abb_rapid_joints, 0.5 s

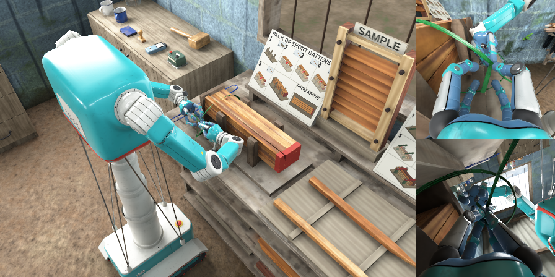R joints 23 26 -45 63 135 -67 -140, 380 -73 902, -9 99 -6, -43 2 90, 0, tips 0 -6 125, 4 0 127, 0 6 128, -5 0 127. L joints 27 13 -43 56 125 -61 23, 395 -27 896, -9 -99 -10, -72 -1 70, 37, tips 0 25 123, 25 0 123, 0 -25 123, -25 0 123. Torso joints 593. Base. Camera -325 -1128 2093, 40 58 -71, 78 -62 -6
T_ROB_R: MoveAbsJ [23.2,26.3,-44.7,62.7,135.2,-67.0,-140.3], vmax, fine, tool0;
T_ROB_R: g_MoveTo 0.0;
T_ROB_R: Set_thumb [0.0,-5.7,124.8];
T_ROB_R: Set_index [4.3,0.0,127.0];
T_ROB_R: Set_middle [0.0,6.1,127.8];
T_ROB_R: Set_ring [-5.4,0.0,126.6];
T_ROB_L: MoveAbsJ [27.3,12.8,-43.3,55.6,125.1,-60.5,23.4], vmax, fine, tool0;
T_ROB_L: g_MoveTo 36.6;
T_ROB_L: Set_thumb [0.0,24.9,122.7];
T_ROB_L: Set_index [24.8,0.0,123.2];
T_ROB_L: Set_middle [0.0,-25.0,123.3];
T_ROB_L: Set_ring [-24.9,0.0,123.3];
Set_torso [592.6];
Set_base [0.0,0.0,0.0];

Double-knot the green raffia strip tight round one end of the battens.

T_ROB_R: Set_thumb [0.0,13.0,113.0];
T_ROB_R: Set_index [-24.0,0.0,109.3];
T_ROB_R: Set_middle [0.0,-24.4,109.0];
T_ROB_R: Set_ring [21.1,0.0,108.8];
T_ROB_L: MoveAbsJ [27.1,12.3,-43.6,56.1,124.4,-59.5,24.0], vmax, fine, tool0;
T_ROB_L: g_MoveTo 37.0;
T_ROB_L: Set_index [25.0,0.0,123.7];
T_ROB_L: Set_middle [0.0,-25.2,123.7];
T_ROB_L: Set_ring [-24.3,0.0,123.8];
